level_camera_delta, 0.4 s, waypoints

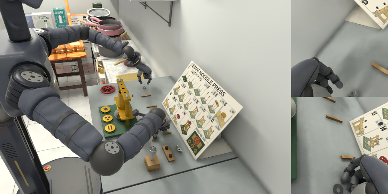R 86 730 731, 0 100 0, 34 0 94, 19, tips 17 23 106, 17 70 107, 6 43 74, -10 40 66, -21 40 59. L 19 680 1133, 0 100 0, -100 0 3, 15, tips 15 -25 124, 15 -68 126, 6 -43 75, -10 -40 66, -21 -39 60. Base. Camera 726, 2 57 82, 100 -4 0

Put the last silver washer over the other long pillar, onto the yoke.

R500503500500500500501t500500500i500500500m500500499r500500500l500500499 L500500500500500500501t500500500i500500500m500500500r500500499l500500500 B500500500
